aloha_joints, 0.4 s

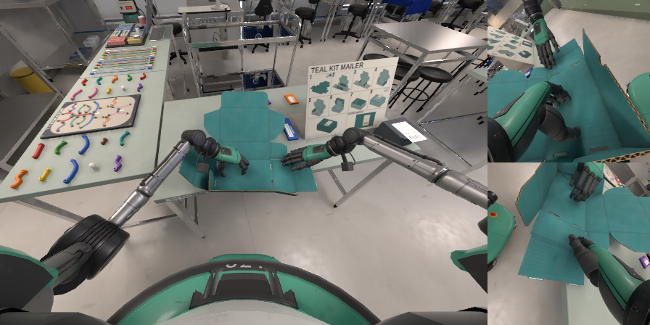R joints 46 56 -62 84 92 -55 -58, 471 -264 784, -3 -12 -99, 32 94 -12, 30, tips 55 104 74, 27 143 97, 5 154 102, -18 145 98, -40 123 86. L joints 28 21 -34 88 60 -74 -49, 448 42 797, -5 -2 -100, -19 98 -1, 61, tips 14 -10 124, 21 -84 125, 4 -88 124, -13 -86 122, -28 -88 109. Torso joints 297. Base. Head 0 50. Camera 104 0 1343, 59 0 -81, 0 -100 0
[0.486, 0.361, -0.596, 1.544, 1.039, -1.295, -0.851, 0.64, 0.014, -0.010, 0.124, 0.021, -0.084, 0.125, 0.004, -0.088, 0.124, -0.013, -0.086, 0.122, -0.028, -0.088, 0.109, 0.807, 0.982, -1.087, 1.467, 1.605, -0.958, -1.015, 0.31, 0.055, 0.104, 0.074, 0.027, 0.143, 0.097, 0.005, 0.154, 0.102, -0.018, 0.145, 0.098, -0.040, 0.123, 0.086, 0.297, 0.000, 0.000, 0.000, -0.001, 0.873]

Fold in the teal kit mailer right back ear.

[0.485, 0.362, -0.594, 1.545, 1.038, -1.294, -0.853, 0.63, 0.015, -0.009, 0.124, 0.021, -0.085, 0.125, 0.004, -0.084, 0.125, -0.013, -0.086, 0.122, -0.028, -0.088, 0.109, 0.836, 1.045, -1.076, 1.543, 1.591, -1.029, -0.995, 0.24, 0.055, 0.104, 0.074, 0.026, 0.144, 0.097, 0.005, 0.139, 0.116, -0.018, 0.144, 0.097, -0.040, 0.124, 0.084, 0.297, 0.000, 0.000, 0.000, -0.001, 0.873]
